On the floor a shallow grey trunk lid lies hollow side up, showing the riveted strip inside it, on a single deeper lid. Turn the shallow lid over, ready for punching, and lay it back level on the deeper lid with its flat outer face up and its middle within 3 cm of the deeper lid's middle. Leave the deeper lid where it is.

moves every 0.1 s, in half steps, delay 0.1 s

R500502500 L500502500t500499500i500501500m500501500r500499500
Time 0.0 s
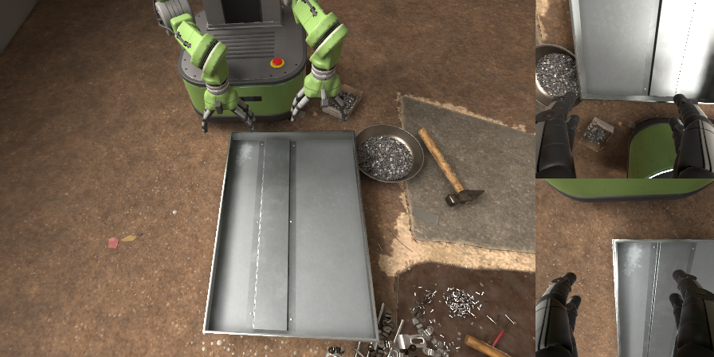C559 R457678404500600500600500498126t518426647i518574647m482574647r482426647e421629470 L525670403500600500400500503126t518574647i518426647m482426647r482574647e514619478

R498500495500496500500t500505500i500495500m500495500r500505500 L506502496499496502500t500495500i500505500m500505500r500495500
R496496490498488499500 L513500488499490508500i500505500m500505500r500495500
R491492479496480500500 L524498477497484514500t500495500i500505500m500505500r500495500
R487490473494472500500t500503500i500496500m500496500r500504500 L532496468495476517500t500497500i500504500m500504500r500496500
R485488468494466500500t500503500i500496500m500496500r500504500 L538496464494472519500t500497500i500505500m500505500r500495500
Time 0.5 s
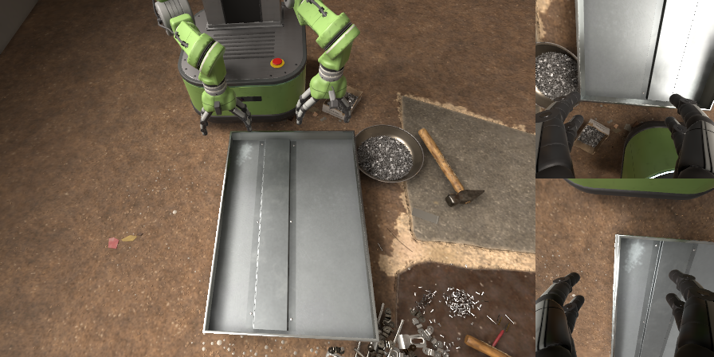C559 R455677401501600498600500508121t518431647i518568647m482568647r482432647e421629469 L529669400493600498400493494120t518568647i518432647m482432647r482568647e514618476

R483488467494464500500t500503500i500496500m500496500r500504500 L540496465494472521500t500497500i500504500m500504500r500496500
R483488467494464500500t500503500i500496500m500496500r500504500 L540496465494472521500t500497500i500504500m500504500r500496500
R486488466494464500500t500503500i500496500m500496500r500504500 L538496464494472521500t500497500i500504500m500504500r500496500
R486488466494466500500t500503500i500496500m500496500r500504500 L538496464492472520500t500497500i500504500m500504500r500496500
R483488467494466500500t500503500i500496500m500496500r500504500 L540496465492472520500t500497500i500504500m500504500r500496500
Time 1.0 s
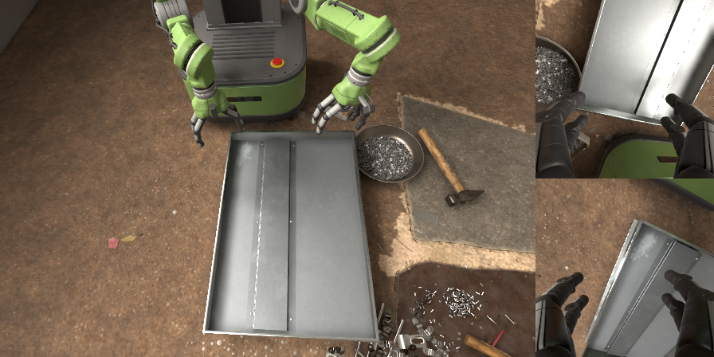C559 R451673392503600493591500540109t518437647i518562647m482562647r482438647e421628466 L538667390475596489409473469108t518563647i518439647m482439647r482561647e520617466

R485488468492466499500t500503500i500496500m500496500r500504500 L540496465494472521500t500497500i500504500m500504500r500496500
R483486467492464499500t500503500i500496500m500496500r500504500 L538496464494472521500t500497500i500504500m500504500r500496500
R483486467494464500500t500503500i500496500m500496500r500504500 L538496466494470519500t500497500i500504500m500504500r500496500
R483488467494466500500t500503500i500496500m500496500r500504500 L538496466494470519500t500497500i500504500m500504500r500496500
R486488466494466500500t500503500i500496500m500496500r500504500 L540496465494472521500t500496500i500504500m500504500r500496500
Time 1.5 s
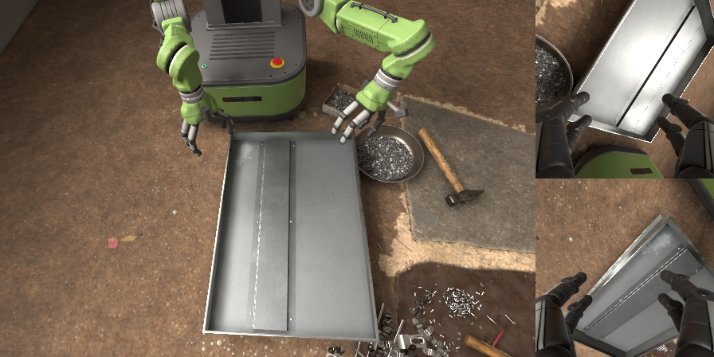C559 R446669384508599488574502568099t518441647i518556647m482556647r482444647e421627462 L548666381462589475427455449098t518558647i518445647m482445647r482556647e527615459

R485488468494466500500t500504500i500496500m500496500r500504500 L540496465494472521500t500496500i500504500m500504500r500496500
R483488467494466500500t500504500i500496500m500496500r500504500 L538496466494472521500t500496500i500504500m500504500r500496500
R483488467492464499500t500504500i500496500m500496500r500504500 L538496466492472519500t500497500i500505500m500505500r500495500
R483488467492464499500t500503500i500496500m500496500r500504500 L538498466492470519500t500497500i500505500m500505500r500495500
R483486467494466500500t500503500i500496500m500496500r500504500 L538498464494470521500t500496500i500505500m500505500r500495500
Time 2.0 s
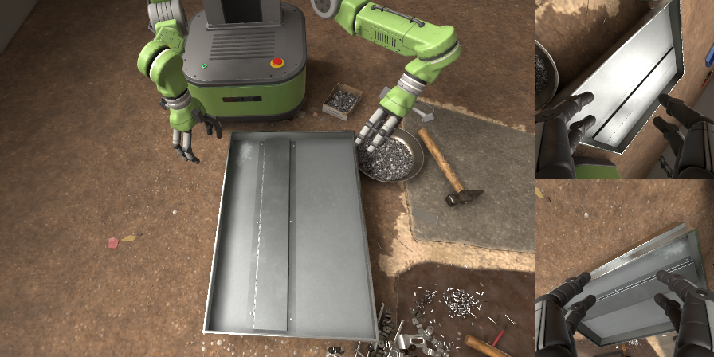C559 R442666375513598485548507587088t518447647i518550647m482550647r482450647e420625457 L558663371454579459452440437086t518553647i518451647m482451647r482549647e535613454

R486486466494466500500t500504500i500496500m500496500r500504500 L538498466494472521500t500496500i500505500m500505500r500495500
R484488465494466500500t500504500i500496500m500496500r500504500 L538498466494472521500t500496500i500505500m500505500r500495500e523502490
R484488465494466500500t500504500i500496500m500496500r500504500 L538498466494470521500t500496500i500505500m500505500r500495500
R483488467494466500500t500503500i500495500m500495500r500505500 L537496463494470521500t500496500i500505500m500505500r500495500
R486488471494468500500t500503500i500495500m500495500r500505500 L532496468493474517500t500496500i500505500m500505500r500495500
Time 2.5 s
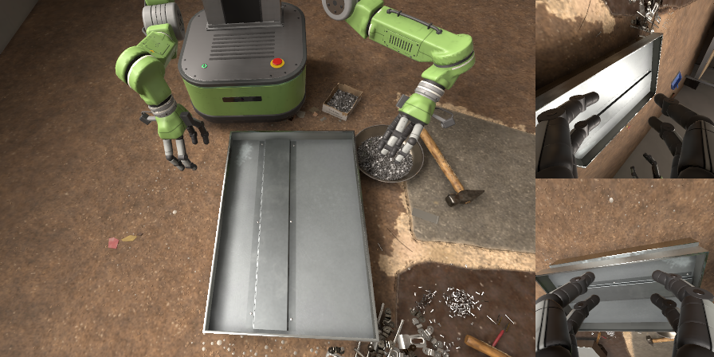C559 R438662366519597485519512598077t518452647i518545647m482545647r482455647e419623450 L568662361453567443483429431073t518547647i518458647m482458647r482542647e543612450

R489492478494476498500t500503500i500495500m500495500r500505500 L524500477495480513500t500496500i500505500m500505500r500495500
R494496487496486498500t500504500i500495500m500495500r500505500 L516502487497488507500t500495500i500505500m500505500r500495500
Rt500504500i500495500m500495500r500505500 Lt500495500i500505500m500505500r500495500
R501502498t500504500i500495500m500495500r500505500 Lt500495500i500505500m500505500r500495500
Rt500505500i500495500m500495500r500505500 Lt500495500i500505500m500505500r500495500
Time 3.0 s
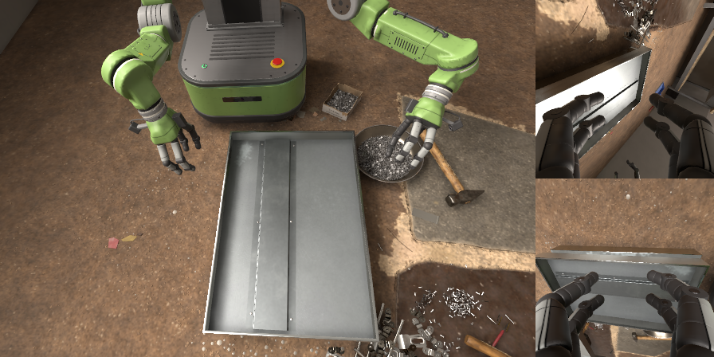C559 R436660362522596485504515599064t518458647i518538647m482538647r482462647e417620445 L572661357455561435497426432059t518540647i518465647m482465647r482535647e546611449

Rt500505500i500495500m500495500r500505500 Lt500495500i500505500m500505500r500495500
Rt500505500i500495500m500495500r500505500 Lt500495500i500505500m500505500r500495500
Rt500505500i500495500m500495500r500505500 L501504498t500495500i500505500m500505500r500495500
R501504498t500505500i500495500m500495500r500505500 L501506498t500495500i500505500m500505500r500495500
Rt500505500i500494500m500494500r500506500 Lt500495500i500505500m500505500r500495500
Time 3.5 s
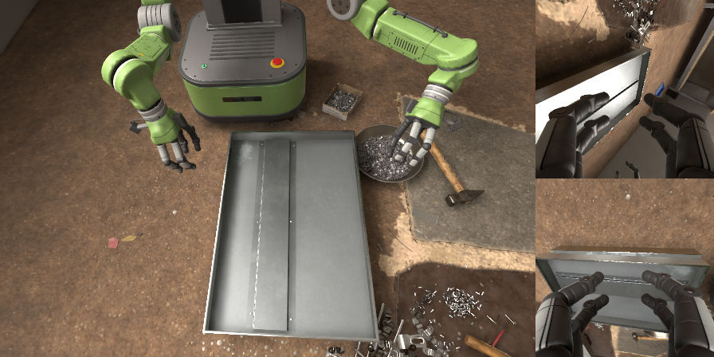C559 R436660362522596485504515599050t518465647i518531647m482531647r482469647e417620445 L572661356455561435497426432045t518532647i518472647m482472647r482529647e545611449

Rt500506500i500494500m500494500r500506500 L501504498t500494500i500505500m500505500r500495500
Rt500506500i500494500m500494500r500506500 Lt500494500i500505500m500505500r500495500
Rt500506500i500494500m500494500r500506500 Lt500494500i500505500m500505500r500495500
Rt500506500i500494500m500494500r500506500 Lt500494500i500505500m500505500r500495500
R502506501t500506500i500494500m500494500r500506500 L500506500t500494500i500505500m500505500r500495500
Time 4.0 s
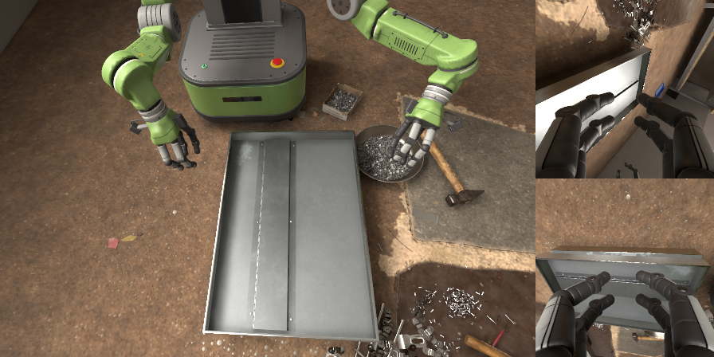C559 R436660362522596485504515599033t518474647i518522647m482522647r482478647e417620445 L572661356455561435497426432029t518523647i518479647m482479647r482521647e546611449

R502514501t500506500i500494500m500494500r500506500 L500516500t500494500i500505500m500505500r500495500e497512501
R500526500t500506500i500494500m500494500r500506500e500522500 L501530498t500494500i500505500m500505500r500495500e499528502
R501540498t500506500i500494500m500494500r500506500e500536500 L501542498t500494500i500506500m500506500r500494500e499542502
R501550498t500506500i500494500m500494500r500506500e500546500 L501550498t500494500i500506500m500506500r500494500e499548502
R501558498t500506500i500494500m500494500r500506500e499550502 L500558500t500494500i500506500m500506500r500494500e499550502
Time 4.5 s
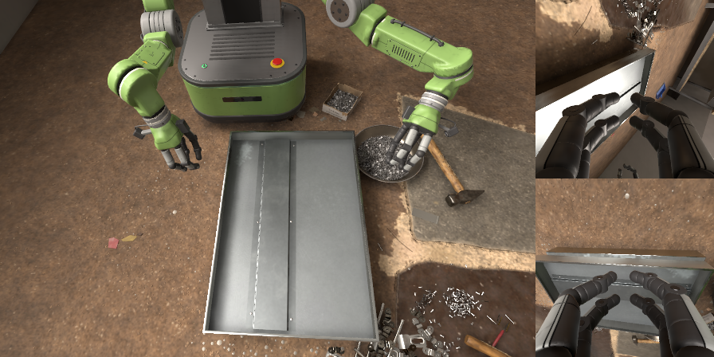C559 R436667362522596485504515599015t518483647i518514647m482514647r482486647e417625445 L572668356455561435497426432012t518514647i518486647m482486647r482514647e546616449

R500558500t500506500i500494500m500494500r500506500e499550502 L502560501t500494500i500506500m500506500r500494500e500548500
R500554500t500506500i500494500m500494500r500506500e499548502 L502556501t500494500i500506500m500506500r500494500e500548500
R501548498t500506499i500494499m500494499r500506499e500546500 L501550498t500495500i500506500m500506500r500494500e499548502
R500548500t500506499e500546500 L501548498t500494497i500509496m500509496r500491496e497546501
R500546500t500506497i500490495m500490495r500510495e500546500 L501546498t500484491i500524487m500523487r500477487e497546501
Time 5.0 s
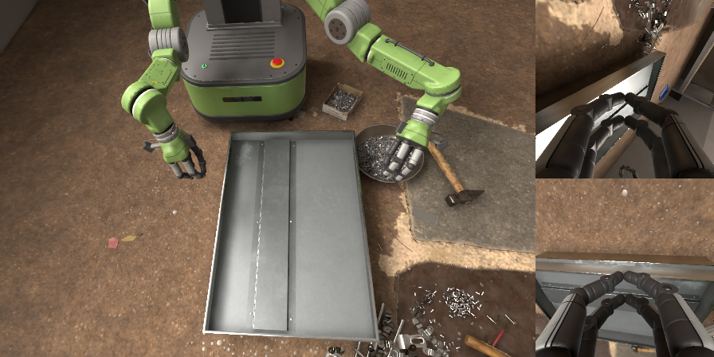C559 R436681362522596485504515599000t518492647i518506647m482507647r482493647e417638446 L572682356455561435497426432000t518506647i518493648m482493648r482507648e546629449

R500544500t500510495i500484492m500483492r500517492e500546500 L500546500t500487494i500518491m500518491r500482491e499546502
R501546498t500503498i500493497m500493497r500507497e500546500 L500550500t500494498i500508497m500508497r500492497e499546502
R501548498t500503499e500546500 L500550500t500497499i500505498m500505498r500495498e500546500
R502548501t500502499i500495498m500494498r500506498e500546500 L503548499e500546500
R500542500m500494498e500544500 L503542499t500497498i500505497m500505497r500495497e499546502
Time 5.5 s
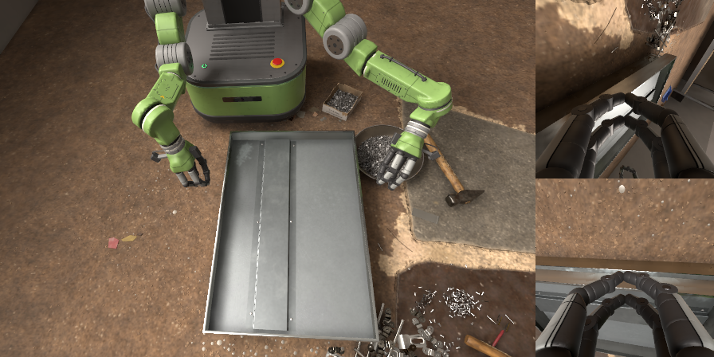C559 R436693362522596485504515599000t518493646i518505646m482506647r482494647e417650446 L572694356455561435497426432000t518506647i518494647m482494647r482506647e546641449

R500532500r500506497e499540497 L500532500e497542503
R500518500m500494497e499524497 L500518500t500497498e497526503
Ri500496498m500495497r500505497 Li500505498m500505498r500495498
hold
hold
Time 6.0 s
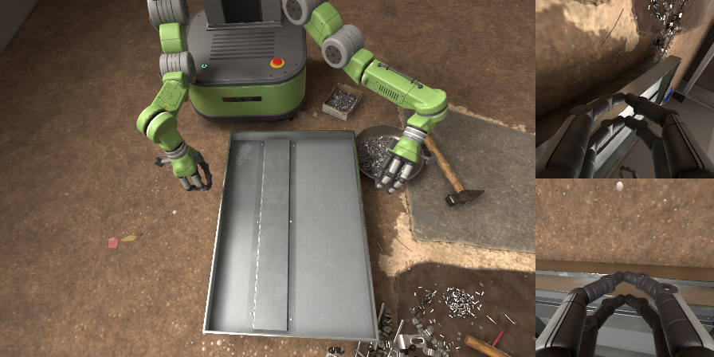C559 R436698362522596484504515599000t518492646i518505646m482506647r482494647e417658445 L572699356455561435497426432000t518506646i518494646m482494646r482506646e545650449

Lm500504498r500496498
Rt500502499
R501512498 L497514497
R502530494499500502500 L491534494t500498499i500504498
R507544494497500501500m500496498r500504498 L488548493
R509548495 L483550493
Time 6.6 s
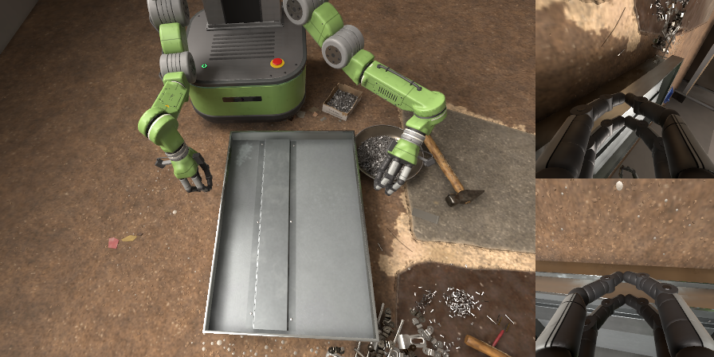C559 R436701362522596485504515599000t518492646i518505646m482506646r482494646e417658446 L571702356455561435497426432000t518506646i518494647m482494646r482506646e545650449

R514546497497500501500 L478544495
R522542498 L472544499
R526532500 L473536502
R524518499 L478520502
R518510499 L483508500
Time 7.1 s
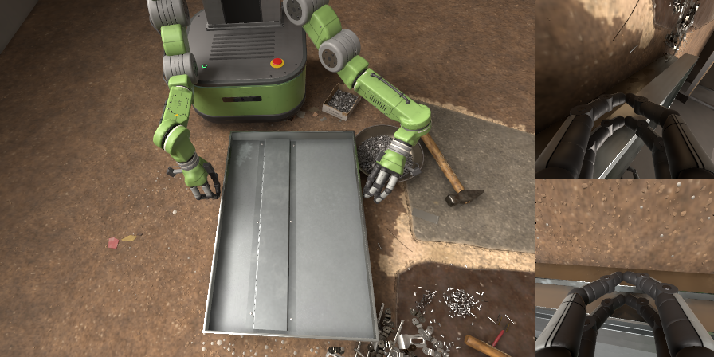C559 R441712361521596483503517599000t518492646i518505646m482506646r482494646e419660447 L565713355455561435497426432000t518507646i518494646m482494646r482506646e543653449

R515504500 L485504500
R514502502 L485504500
R519502501 L480506501m500504498
L480506501
hold
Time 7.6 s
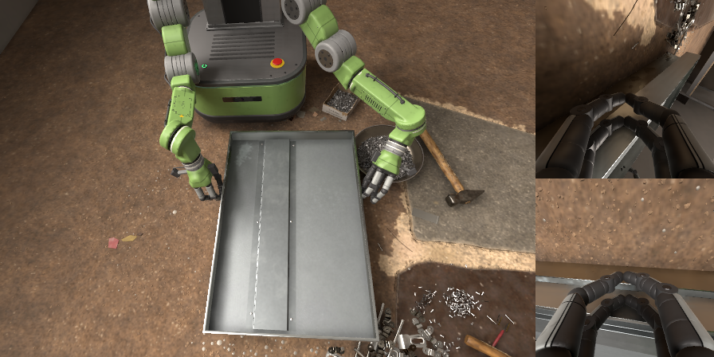C559 R443713360520596482504517598000t518492646i518505646m482506646r482494646e420660447 L563713355456562434497426433000t518507646i518494646m482493646r482506646e541654450

Rm500496498
Rr500503498
hold
R521498502500498496500r500503499 L478504500498506506500
R523494501499498493500m500497499 L477498497492510510500
R523482501497498490500 L477486499488514514500
R525468502496498490500 L474474500486516514500r500498499
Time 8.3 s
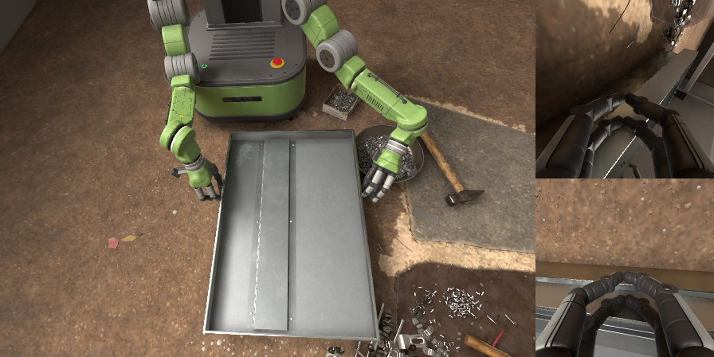C559 R443713361520596482504518598000t518492646i518505646m482506646r482494646e420661447 L563712355452558434496423436000t518507646i518494646m482491646r482504645e542654450

R527454502494496487500 L474458500485514511500
R527444507493496486500 L475446503484512508500t500498498
R529432509491496485500 L474434507484512508500
R527424513491496485500 L472422510483510506500m500507499
R528416516491496485500 L472416515483508504500m500507499
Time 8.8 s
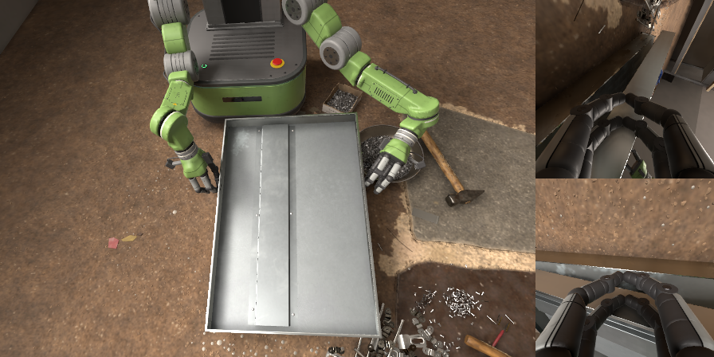C559 R442701362526594476505524597000t518492646i518505646m482506645r482493646e418661451 L563696357443546432493415448000t518507646i518494646m482491645r482504645e544652450

R527410518488496487500 L472414517483506504500
R528408522487494488500 L473416519481504505500
R528410527486492488500 L473420524481502505500r500498500
R528410533483492489500i500497498 L473422530479498504500
R527410539480492490500 L472422536479496504500
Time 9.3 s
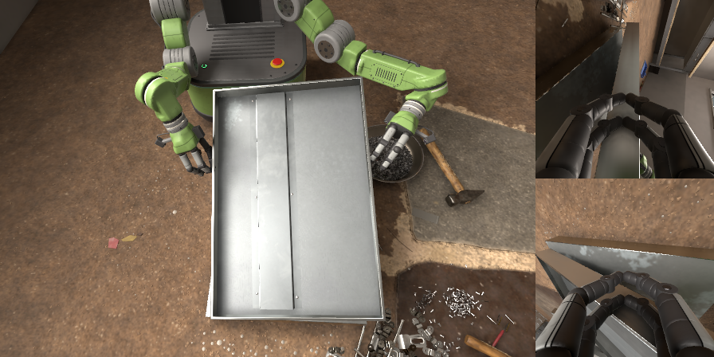C559 R442680367531589466505534594000t518492646i518505646m482506645r482493646e417660455 L563672363442535426492407463000t518507645i518494646m482491645r482504645e540651457

R526410543478492491500 L473422539479496504500m500508499
R526410543474492489500 L475420541478494502500
R525410545474492489500 L475420541478492502500m500508499
R524412547473492491500 L476420542477494504500i500503499
R525414549473492491500 L476420542474494505500
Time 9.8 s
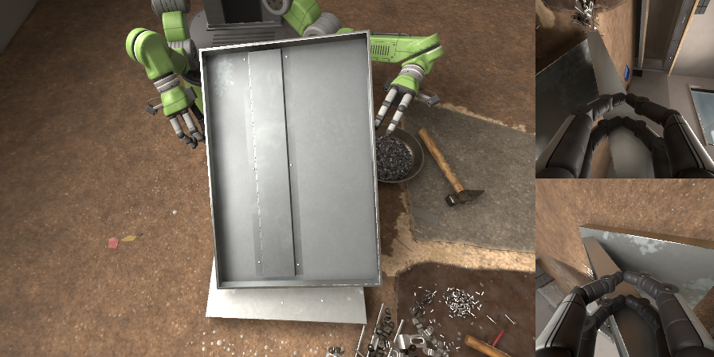C559 R442658377534578448504554584000t518492646i518505646m482507646r482494646e416661465 L562650375449521417492402480000t518507645i518494646m482490645r482503645e532651467

R525414549474494494500 L477420545474496505500
R525414549474494494500 L478420543474498505500
R528416548472496495500i500496499m500494498 L479420541472498504500
R526416547469498496500r500502499 L480422537471498503500
R527416545470498494500m500491498 L482420534471500503500
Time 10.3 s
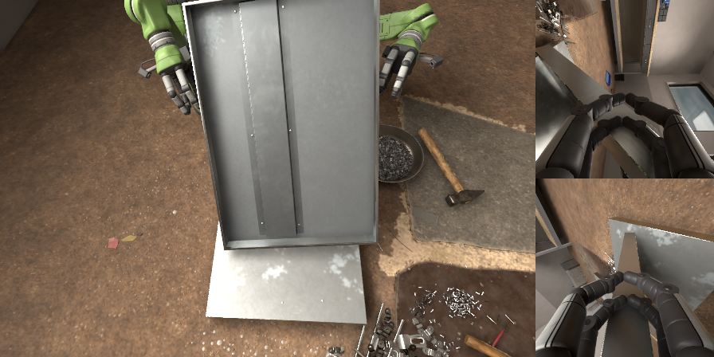C559 R442635389534562429503575566000t518492646i518505646m482512647r482496645e415661476 L562628389454500411492400504000t518507645i518494646m482490646r482503645e524650474

R527416539473498493500m500489497r500502500 L482420527474500505500
R525416534479498494500i500496498r500502500 L481418525479500504500r500498499
R525424528487496495500m500485495r500502500 L482426518485500505500
R524436521 L482438512494500504500
R523462507504496491500m500482494 L483464500503500503500
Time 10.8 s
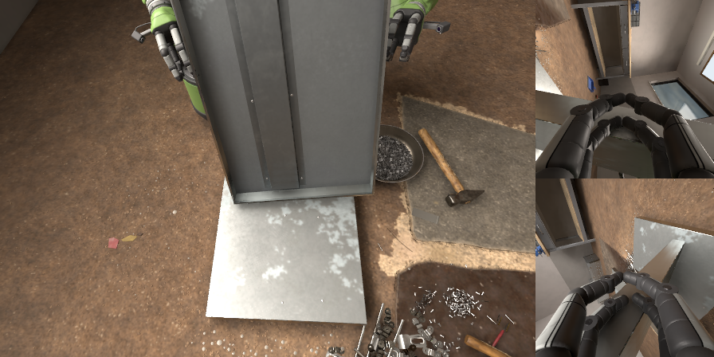C559 R442618396532550420502584554000t518492646i518505646m482518650r482498645e416658476 L563611396456487411493402518000t518507645i518494646m482490645r482504645e524649475

R522492494513496490500r500501500 L482494486512498503500
R521514474519496490500m500481494 L480518468518498503500
R519526454521496491500t500502499 L480528449524498503500
R520524435523496492500 L479524429526498504500
R517520421524496495500 L478516416527496502500
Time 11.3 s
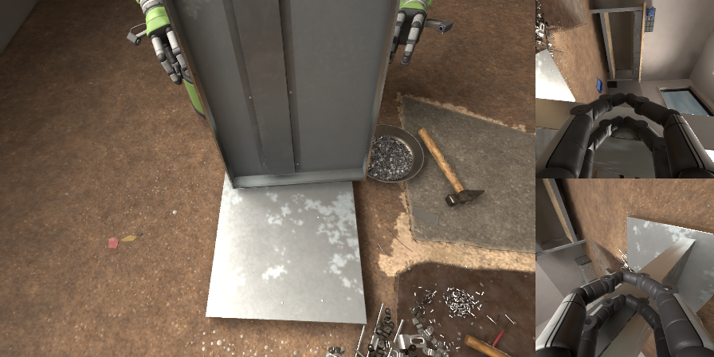C559 R442619389534559427503577564000t518492646i518505646m482505646r482494646e417652468 L563612390460501408493400502000t518507645i518494646m482492645r482505645e525647475

R518514412521496496500m500496499 L475508408525498502500
R517510410514496497500 L476498406522498500500
R518508408509494499500 L476496404517498500500
R518506408504496500500m500498499r500507498 L475496401513498501500m500506499
R519508404 L475498397510500502500r500498500
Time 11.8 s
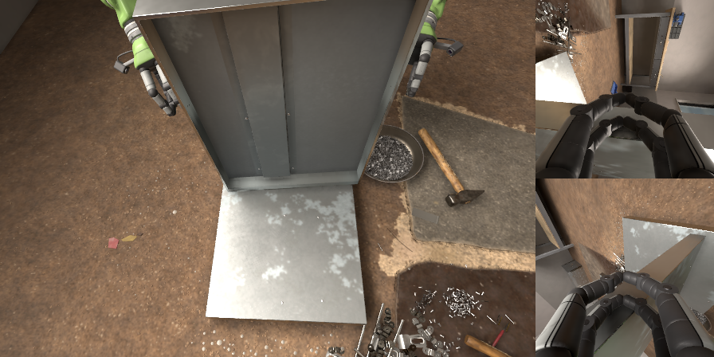C559 R441620366534568435504568573000t518492646i518505646m482503645r482492647e417644448 L562614367464519409494402482000t518507645i518494646m482492646r482504645e532642466

R520510402499498502500 L476502395508500501500m500505499
R520510402498498504500m500498499r500506498 L474506394506500500500
R522510403497500503500m500498499 L474504394506500500500
R522510408495500502500m500498499 L474502399506500502500m500511496
R523510410495500502500 L473504401505500504500m500513496r500499499
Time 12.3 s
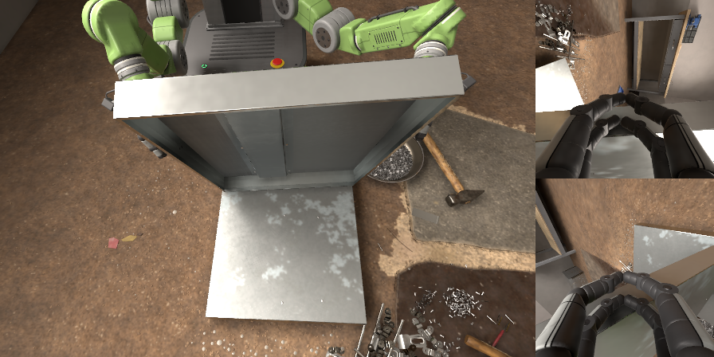C559 R440623340529569434504568573000t518492646i518505646m482506645r482493646e418638432 L561617340467528410492404473000t518507645i518494646m482485648r482502645e538637451

R525510417496500500500t500502499r500504498 L473510407504500506500m500514496r500499500
R526514424496500500500 L473512413504500506500m500515496r500498500
R527518433496500500500 L473518424504500506500m500516495
R527522444498500499500 L472524437504500506500
R526520463499500497500m500491497 L473520455
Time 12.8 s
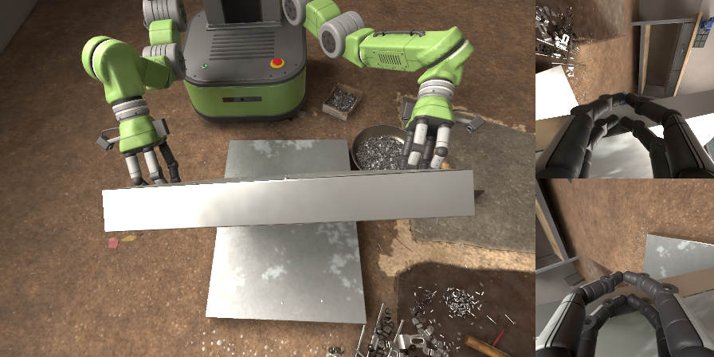C559 R439629318523569432503570572000t518492646i518505646m482510647r482496645e420634422 L560623319470534411492406467000t518507645i518494646m482484649r482501645e541631436

R528508485r500503499 L473508476m500516495
R528496501
Lr500499500
Rm500492497 Lm500516495
L476494495500504506500
R529502503m500492497r500504499 L474500494
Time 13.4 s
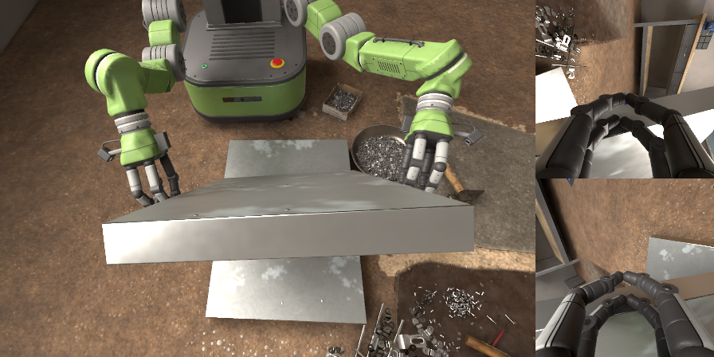C559 R439632315521569431503570572000t518492646i518505646m482509647r482495645e420633420 L560625315471534411492406466000t518507645i518494646m482485649r482500645e541630433

R531518504500498496500 L474514494501502507500
R530536506501500498500 L473532493504500506500
R531548508503500499500 L474542496504500506500t500497499i500504498
R532556511503500497500 L472548499504500506500
R533576515505500498500 L472566504506500507500
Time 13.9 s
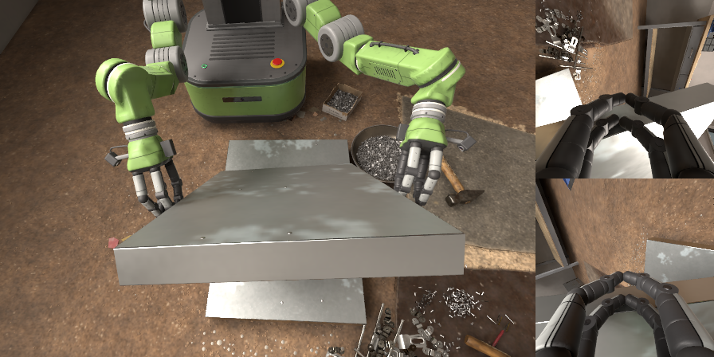C559 R439638315518570431504570571000t518492646i518505646m482505646r482493647e421636422 L559632315474538411492407463000t518507645i518494646m482485650r482500645e540632434

R532596517507498499500 L472584504507502505500
R532598517504498500500m500498499r500507497 L474590505504502506500m500517494
R531594519503500499500 L472592506502500505500
R528594522504500500500 L470594510503500508500
R528590522504500500500 L469594511503500508500
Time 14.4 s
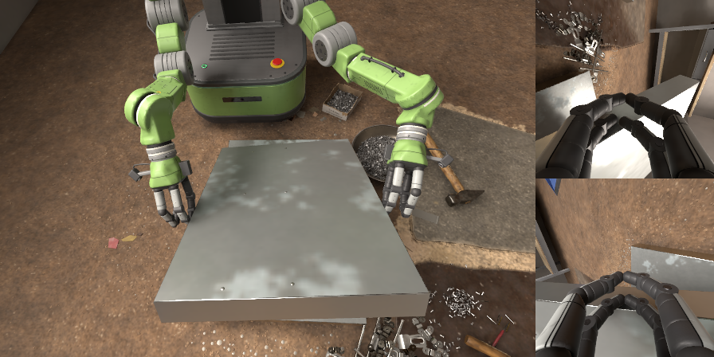C559 R439662318514573433504567574000t518492646i518505646m482506646r482493647e422646430 L559655318477543413491410458000t518507646i518494646m482481651r482500645e536640439

R528586522504500500500 L471596512504500510500
R527582519503500499500 L471602512506500511500
R527574518502500501500 L472600510506500513500i500503499
R528564516503500503500 L473596508505498515500
R530552510501500503500 L475578507506498513500
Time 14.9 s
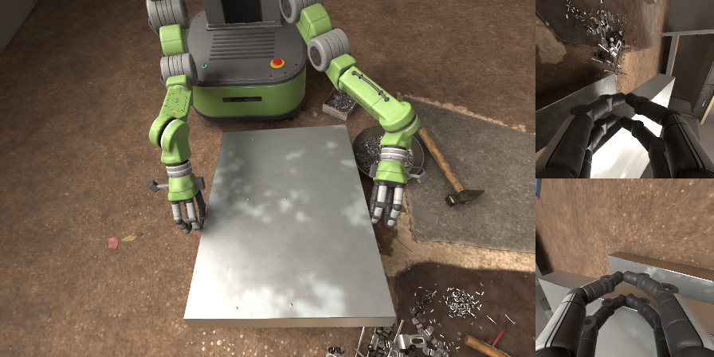C559 R439686323509577437502563577000t518492646i518505646m482508648r482495646e422653437 L559681322480548414493412453000t518507646i518494646m482481651r482500645e534647443

R530544506500500500500 L476564505504500510500t500498499
R528538505501498498500r500504499 L476554505504500510500
R529534503503500499500 L474550505506498511500
R530526501501500498500m500490496r500503499 L475542503507498509500
R530520499501500498500 L476540501505500509500
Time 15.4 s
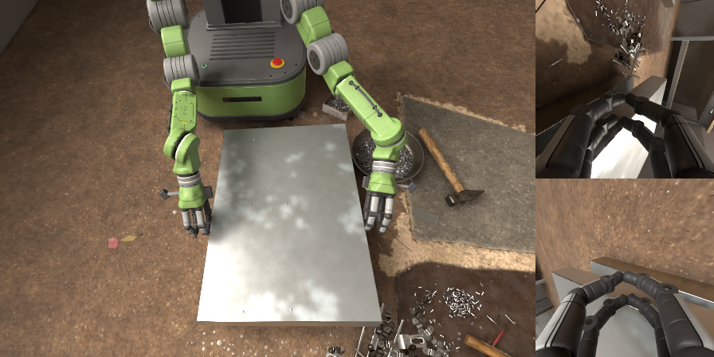C559 R439700325505579439499561579000t518492646i518505646m482510648r482497646e422655438 L559698324483551415497414449000t518507646i518494646m482483651r482500645e533651443

R528516501 L474534500505500509500
R530514501502500496500 L475530498506500507500
R530514501 L475526498506500507500
R528516501502502496500r500504498 L475524498506500507500
R528516501502502496500 L473520498506500507500
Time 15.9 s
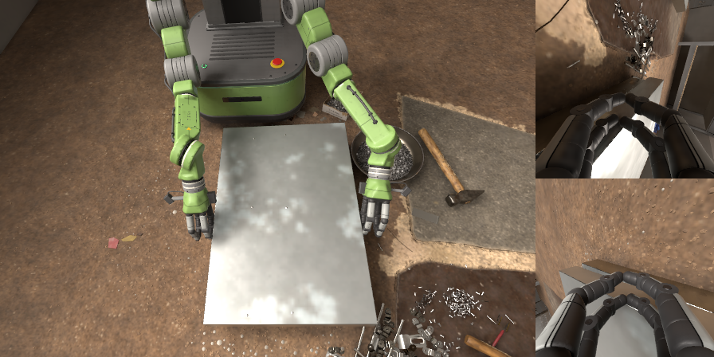C559 R439707325503580441498560580000t518492646i518505646m482509648r482496646e423655437 L559707325486555418498417445000t518507646i518494646m482484651r482500645e533651442

R528518501 L473520498506500507500
R525522502503502497500 L473524498506502507500
R525524502r500505498 L470524499506502507500
L470520499506502507500
Rm500496498
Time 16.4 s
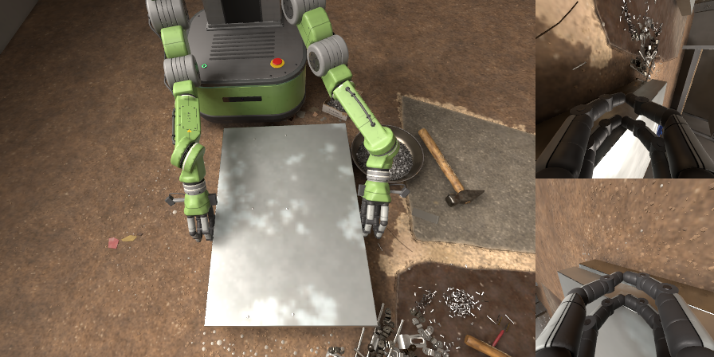C559 R440708324504581441499559581000t518492646i518505646m482505646r482493647e423655436 L559709325489558419499418442000t518507646i518494646m482490649r482503646e533650440

Rr500506498 L471518501t500497499
hold
R524518505
R521516506t500501499i500498499m500500499r500505498 L473516502t500499500i500502499m500508496r500498499
R508512512t500483505i500517505m500519505r500486504 L488512508t500517506i500484506m500490503r500516506
R491504522t500454506i500550507m500552507r500453506 L503506519t500549507i500451507m500456504r500549507
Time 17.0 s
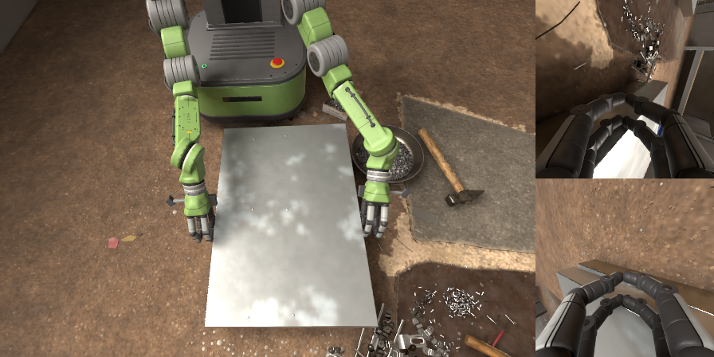C559 R440708324504581442499559581000t518492646i518505646m482503645r482492647e423655436 L560709324489558419499419442000t518507646i518494646m482491649r482504646e533650440

R472484536504502502500t500440501i500567501m500570502r500436500 L524486536505502504500t500565500i500434500m500436499r500567501
R457458543504502502500t500451495i500554495m500562494r500442493 L540462544t500549495i500446495m500438493r500563493
R454448550504500502500m500532492r500469492 L544446550504500502500t500525493m500466492r500535492
R459446553506500500500m500510496r500489496 L539446553506500502500i500490496m500488496r500512496
R464440552i500503498r500499499 L535442551506500500500m500499499r500501499
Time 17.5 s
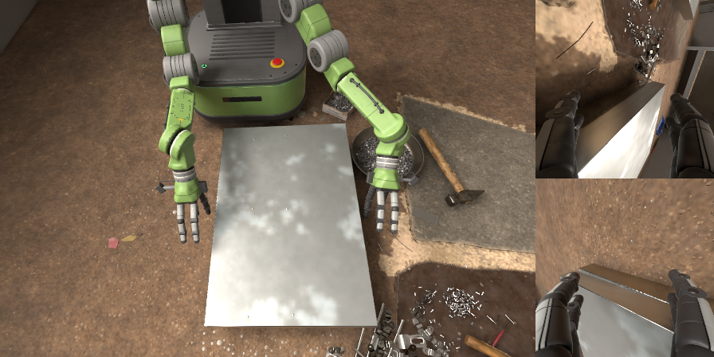C559 R432702334504582443500557582126t518428647i518572648m482575647r482426647e420659445 L566703334487560421500421439126t518573648i518427649m482427647r482573647e534650446

R469438550506500502500r500501500 L531442551i500500499r500498500
R471436551506500502500m500499500r500501500 L529438551504502500500m500501500
R476434549506500500500 L525436549506502500500t500499500
R480432548506500500500t500501500m500499500r500501500 L520432547i500500499
R486434544506500500500 L514436545504500502500
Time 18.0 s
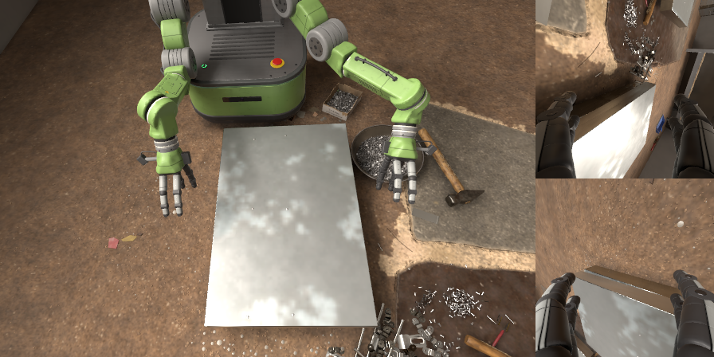C559 R424685347504585447499553585126t518425646i518574646m482575646r482425647e417659452 L574686347487564424500423436126t518575646i518425647m482426646r482574646e534646454

R492446536 L509448536504500502500
R497460524 L505462524
R499480513 L502482512
L501496503502500501500
hold
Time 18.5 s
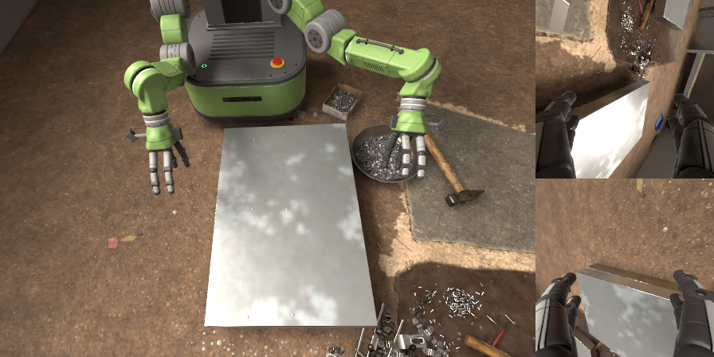C559 R422672356504586449499552586126t518426646i518574646m482574647r482426647e416656454 L576673356487565425500425434126t518574647i518426646m482426646r482574646e533643458

R500502500502500501500
hold
hold
hold
hold
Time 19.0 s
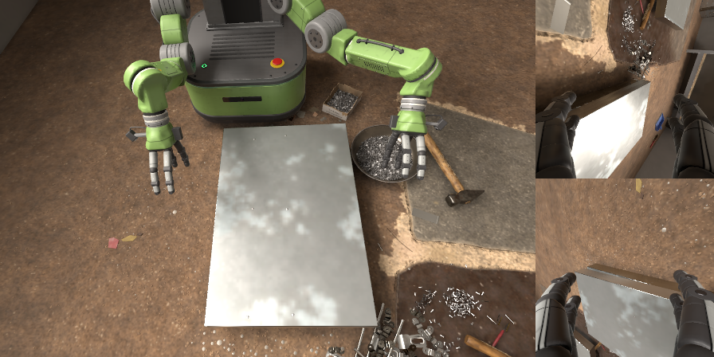C559 R422672356504586449499551586126t518426646i518574646m482574647r482426647e416656454 L576673356486566426500425434126t518574647i518426646m482426646r482574646e533643458

hold
hold
hold
hold
hold
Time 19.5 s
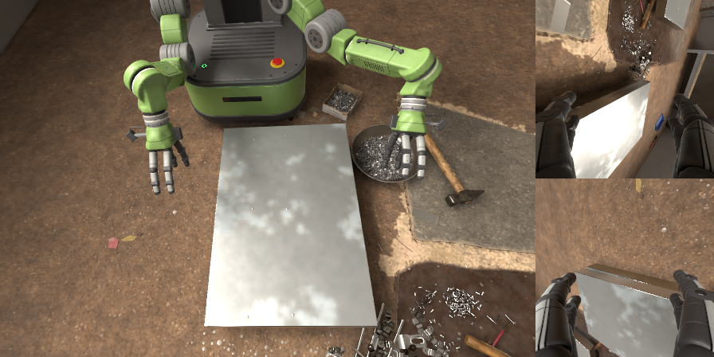C559 R422672356504586449499551586126t518426646i518574646m482574647r482426647e416656454 L576673356486565426500425434126t518574647i518426646m482426646r482574646e533643458

hold
hold
hold
hold
hold
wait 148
done
